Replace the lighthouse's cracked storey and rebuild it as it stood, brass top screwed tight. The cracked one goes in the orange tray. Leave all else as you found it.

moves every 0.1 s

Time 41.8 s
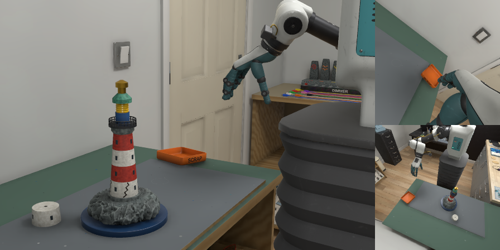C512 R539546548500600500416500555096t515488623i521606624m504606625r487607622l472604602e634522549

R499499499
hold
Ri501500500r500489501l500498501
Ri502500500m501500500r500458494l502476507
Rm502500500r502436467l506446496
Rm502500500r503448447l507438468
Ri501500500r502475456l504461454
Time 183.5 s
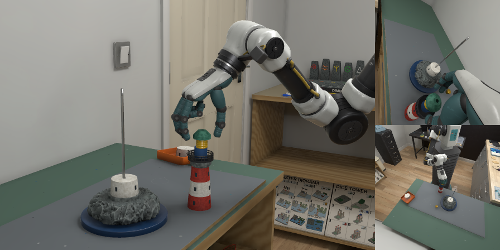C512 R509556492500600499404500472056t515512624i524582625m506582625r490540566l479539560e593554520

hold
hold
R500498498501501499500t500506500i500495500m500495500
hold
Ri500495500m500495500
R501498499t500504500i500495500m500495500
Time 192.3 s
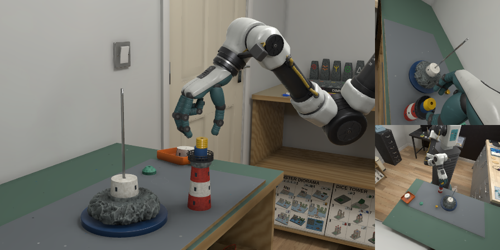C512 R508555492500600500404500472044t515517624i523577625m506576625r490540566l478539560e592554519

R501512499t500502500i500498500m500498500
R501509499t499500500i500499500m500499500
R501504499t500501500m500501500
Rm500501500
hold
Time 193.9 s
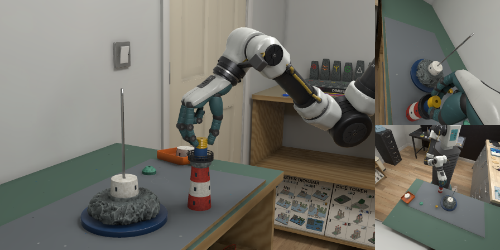C512 R508560491500600499404500472021t515527625i524562626m506563626r490540566l478539560e595555519

Rt500505499i500498499m500498499r500500499
Rt501510497i500497498m500497498r500500497l501501498
Rt501513497m500496498
Ri499495499m500495498r500500497l501501497
R501498499r500500497
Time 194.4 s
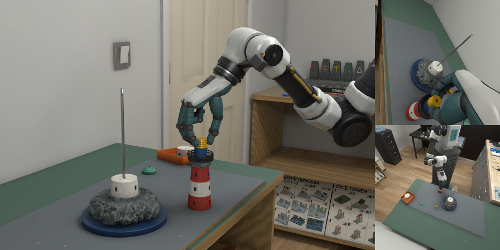C512 R508560492500600499404500472019t515529624i524563625m506563625r490540563l479540557e595555519

R501494499m500494498l501500498
R500490500r500500497l500500498
R498483502
R495479507r500500497l500500498
R486485519
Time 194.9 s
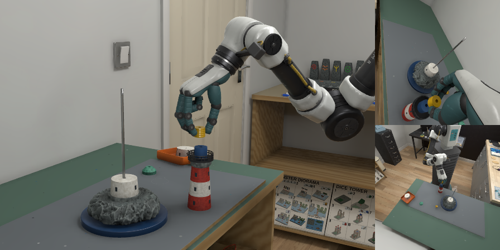C512 R507553494500600499404499472019t515529624i524562626m507563625r490540559l479540554e591552522

R478496532r500501497l500501498
R472510541
R469520545
R469528544r500501499l500501499
R470534542
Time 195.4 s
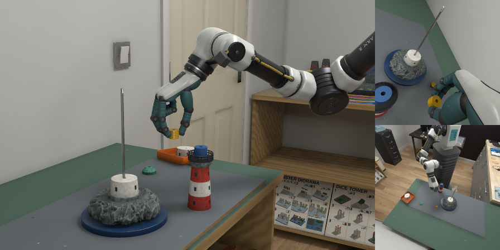C512 R492562516501600499404500472019t515529624i524562626m507563625r490541557l478541552e588540539

R473540539
R476544535r499501499
R481549528
R486551520
R493543510
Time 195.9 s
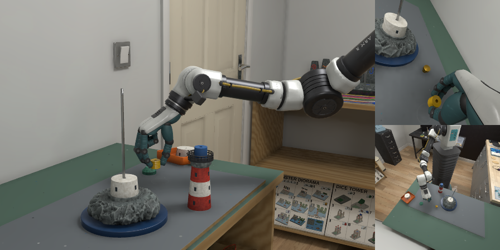C512 R481586531501600498404500472019t515529624i524562626m507563625r490542556l478542551e584541535

R499531502
R501519499
R502510499501500500500
R501503499
hold
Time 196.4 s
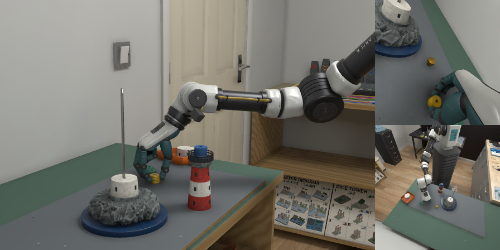C512 R480594532500600499404500472019t515529624i524562626m507563625r490542556l478542551e583543531

hold
Rt501508499i499496499m499496499
Rt500503500i500499500m500499500
Rt500499500i500501500m500501500
Rt500497500i500504500m501504500
Rt500495500i500505500m500505500
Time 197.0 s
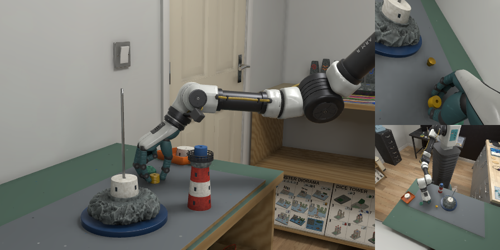C512 R481594532500600499404500472024t515526625i524564626m507565626r490542556l478542551e583543530

Rt500484499i500518499m500518499r500500503l500499502
Rt500478499i500524499m500524499r500499504l501497503
Rt500483500i500520500m500519500r500498507l501498505
Rt500491500i500510500r500500504l501499503
Rr500500504
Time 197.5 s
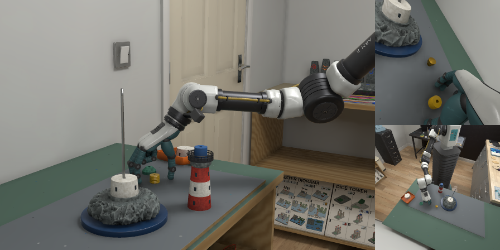C512 R480594532500600499404500472069t515505624i524589625m507589626r490541563l479539556e583543530

Rl500500502
Rr500500502
Rr500500502
Rl501500502
R501496499r500499501
R501490499r500499501
R501481499
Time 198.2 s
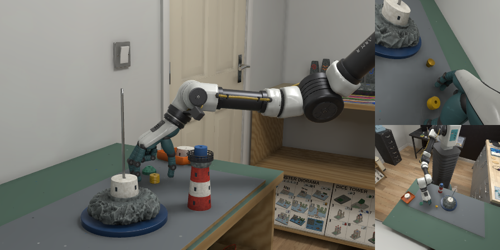C512 R480592532500600499404500472069t515505624i524589625m507589626r490540566l479539559e583543531

R503467499497501500500
R506456497492501499500
R516457492484502497500
R528468484477504494500
R539487477472504493500
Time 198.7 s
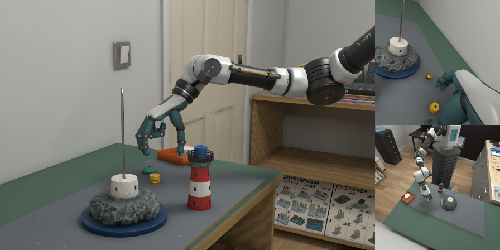C512 R488575526505597475403499476069t515505624i524589625m507589626r490540566l479539559e588535545

R543506473469504493500
R538526477469505493500
R528537483471505493500
R516535490478504495500
R508525495485502497500
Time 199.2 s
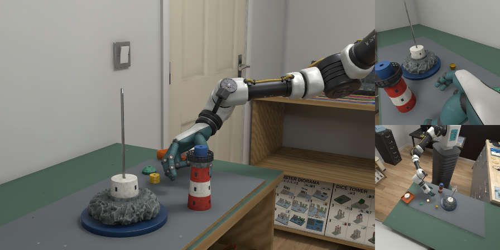C512 R503588516510574433401499484069t515505624i524589625m507589626r490540566l479539559e600532554

R503512498493501498500
hold
R501498499500500500500
hold
hold
hold
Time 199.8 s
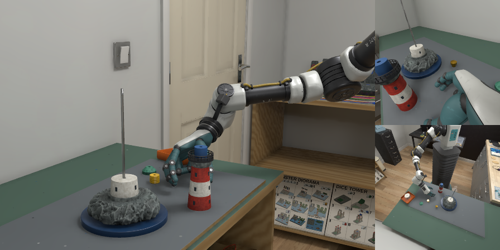C512 R504590515511571430401500484069t515505624i524589625m507589626r490540566l479539559e600534552

hold
R500499500
hold
R500499500
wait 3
R502499490
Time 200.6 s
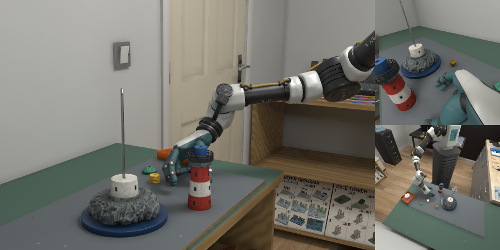C512 R504590516511571430401500484069t515505624i524589625m507589626r490540566l479539559e599534552

R504501480
R506502469
R507503463500500499500
R506503465
R505503471
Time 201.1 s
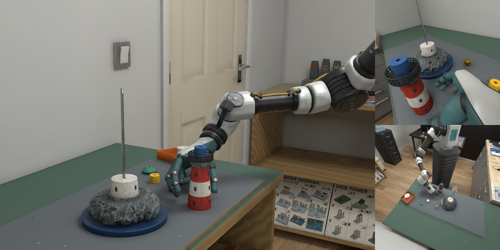C512 R506592502512571430401501484069t515505624i524589625m507589626r490540566l479539559e603541547

R504502478
R503502483
R502500489
hold
hold
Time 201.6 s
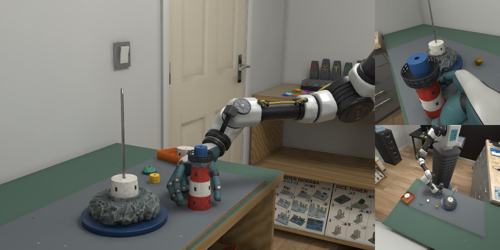C512 R507593494512571430401501484069t515505624i524589625m507589626r490540566l479539559e605546542

hold
R500499500t500505500i500495500m500495500
R500499501500501501500
R500499500i500495500m500495500
Rt500504500i500495500m500495500
Rt500504500i500495500m500495500
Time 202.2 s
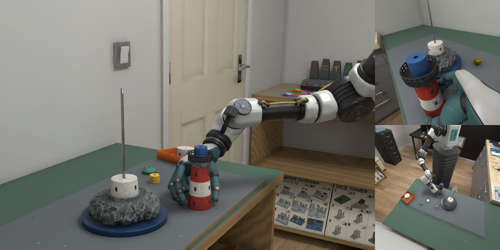C512 R507593495510571430401500485057t515510624i524582625m507582626r490540566l479539559e605546542

Rt500504500i500495500m500495500
Rt500504500i500495500m500495500
Rt500504500i500495500m500494500
Rt500499500i500495500m500494500
Ri500495500m500494500
Rt500502500i500499500m500499499
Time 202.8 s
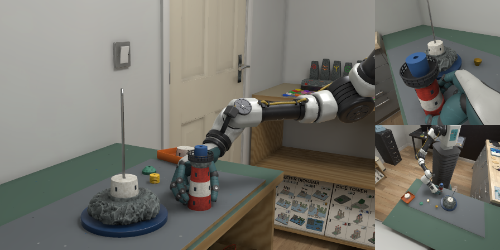C512 R507593495510571430401500485048t515512624i524574626m507575626r490540566l479539559e605546542

Ri500501500r500500499l500500499
Rt500503500
hold
Rr500500499
hold
Rt500504500i500499500m500498500
Rt501509499i499496499m500496499r500501498l500501499
Rt501514498i499494499m500494499r500500497l501500497
Rt501514498r500500497l501501497
Rt501515498i500494499m499493499r500500497
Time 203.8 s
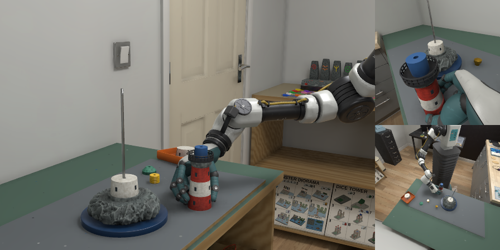C512 R507593495511571430401500485045t515514624i524574625m507575625r490540562l479539556e605546542

R500498499r500500497l501501498
Rl500500498
R500497499m500493498r500501497l500500498
hold
R500497499r500501498l500501498
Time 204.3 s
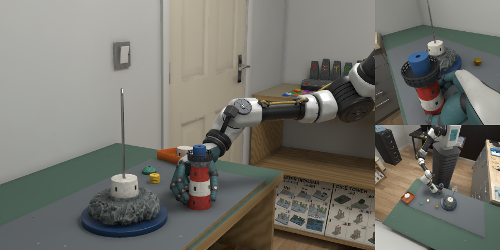C512 R507593495511571430401500485045t515515624i524574625m506574625r490541558l479540553e605545542

R501496499
Rt501514498r500501498
R501496499
R500496499
R500495499
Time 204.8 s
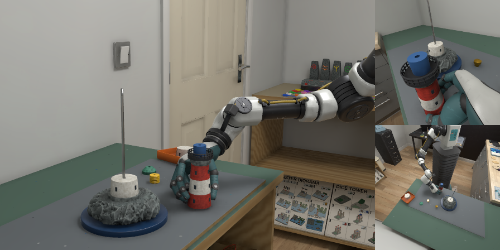C512 R507592495511571430401500485045t515515624i524574625m506575625r490542556l478541552e605545543

R501494499
R501495499
R501496499
hold
hold
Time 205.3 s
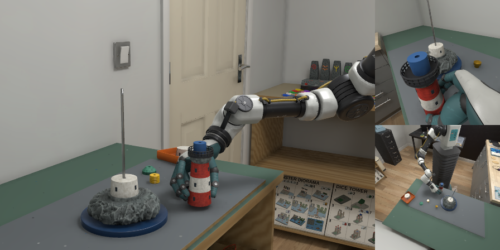C512 R507591495510571430401500485045t515515624i524574625m506575625r490542556l478541552e605545544

hold
R500494499
R500490499
R500482499
R500475499
R498466499
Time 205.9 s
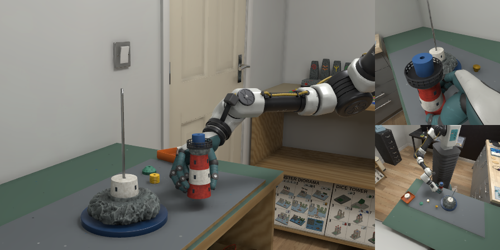C512 R507585495511571430401500485044t515515624i524573625m506575625r490542556l478541552e605542547

R497459498
R496454497500501500500
R495452496
R493452495500501500500
R491451495
